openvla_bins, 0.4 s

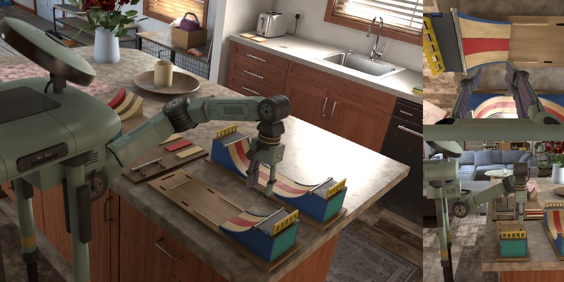R 145 131 1272, -10 89 45, -72 -38 58, 49. Base. Camera 837, 10 -88 -46

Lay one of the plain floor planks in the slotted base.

92 108 191 128 128 128 104 128 128 128
